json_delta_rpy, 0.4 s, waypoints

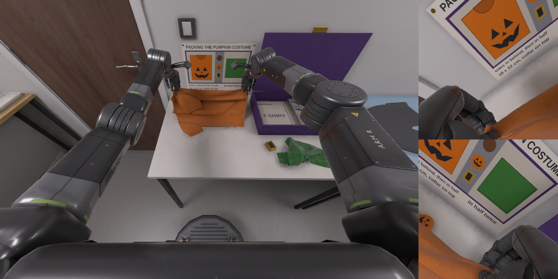R 735 -190 985, 0 -1 -100, 100 0 0, 0, tips 17 46 122, 21 59 126, 3 53 125, -13 49 122, -28 51 110. L 739 171 985, 0 0 -100, -100 0 0, 0, tips 16 -47 121, 22 -59 126, 5 -55 124, -12 -51 122, -28 -53 109. Base. Head 0 52. Camera 77 -1 1420, 60 0 -80, 0 -100 0

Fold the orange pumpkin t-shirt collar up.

{"right": {"position": {"x": 2.2, "y": 0.4, "z": -3.0}, "rotation": {"roll": 0.0, "pitch": -0.1, "yaw": -0.1}, "thumb": {"thumb_x": 5.0, "thumb_y": 34.4, "thumb_z": -22.6}, "index": {"index_x": -1.9, "index_y": -27.8, "index_z": -13.2}, "middle": {"middle_x": 1.7, "middle_y": -10.7, "middle_z": -5.6}, "ring": {"ring_x": 0.0, "ring_y": -0.1, "ring_z": 0.0}, "little": {"little_x": 0.1, "little_y": 0.0, "little_z": 0.0}}, "left": {"position": {"x": 3.5, "y": 0.8, "z": -2.5}, "rotation": {"roll": 0.1, "pitch": -0.2, "yaw": 0.0}, "thumb": {"thumb_x": 4.7, "thumb_y": -32.9, "thumb_z": -21.2}, "index": {"index_x": -3.3, "index_y": 26.2, "index_z": -12.3}, "middle": {"middle_x": -0.1, "middle_y": 10.6, "middle_z": -5.0}, "ring": {"ring_x": 0.0, "ring_y": 0.1, "ring_z": 0.0}, "little": {"little_x": 0.1, "little_y": 0.0, "little_z": 0.0}}, "base": {"forward": -0.1, "left": 0.1, "turn_left": 0.0}, "head": {"pan": 0.1, "tilt": 0.0}}
